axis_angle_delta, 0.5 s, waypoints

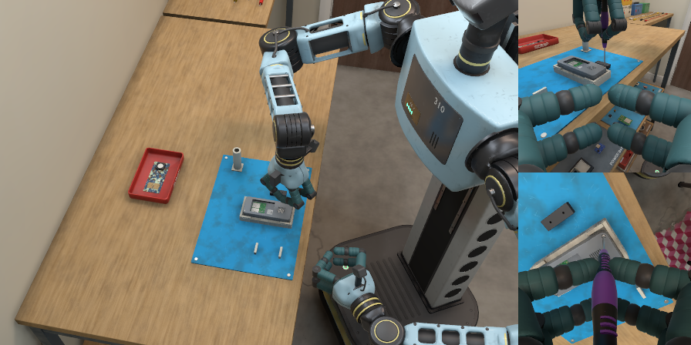R 411 -20 76, 1 2 -100, -48 88 1, 3, tips 18 -10 107, 19 9 107, -19 5 109, -19 -4 109. L 375 142 76, 11 -99 -12, -99 -11 0, 3, tips 19 10 109, 19 -10 109, -19 -10 109, -19 10 109. Base. Camera 707 680 1135, -19 -59 -79, -95 31 0

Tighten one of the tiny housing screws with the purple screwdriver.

right position: 0.2 -0.5 -0.1; rotation: 0.01 0.00 -1.00 15.1; gripper: 0.0; thumb: -0.1 1.0 -0.7; index: 0.9 -1.5 -1.4; middle: 0.0 -1.8 -1.6; ring: 0.0 1.8 -1.7
left position: 0.0 0.0 0.0; gripper: 0.3; thumb: 0.0 0.0 -0.1; index: 0.0 0.0 0.0; middle: 0.0 0.0 0.0; ring: 0.0 -0.1 0.0
